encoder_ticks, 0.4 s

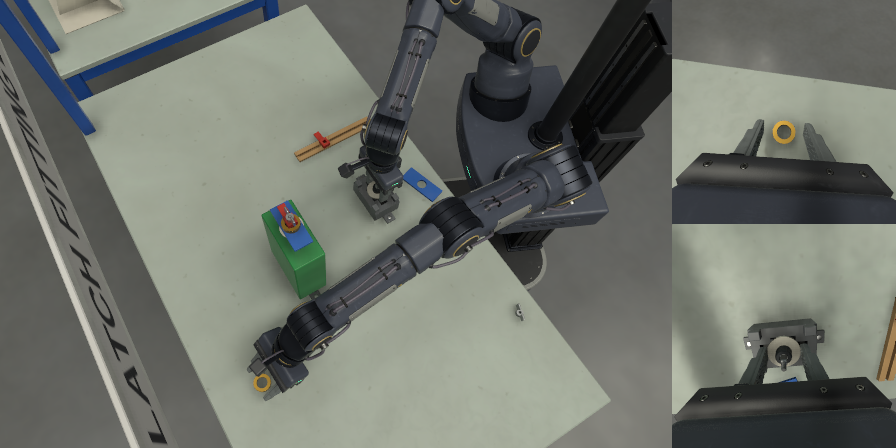R joints -31 57 22 74 -35 71 39, 441 136 58, 0 0 -100, 40 -92 0, 46. L joints 18 64 -23 27 3 46 0, 739 545 39, 51 26 -82, 46 -89 0, 56. Torso joints 492. Base. Camera 611 711 1158, -5 -41 -91, -99 11 1
1699,2699,2302,2888,1654,2855,2495,46,2256,2776,1782,2354,2084,2576,2047,56,492,0,0,2048

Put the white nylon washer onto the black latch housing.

1699,2704,2299,2893,1652,2845,2497,61,2256,2776,1782,2354,2084,2576,2047,56,492,0,0,2048
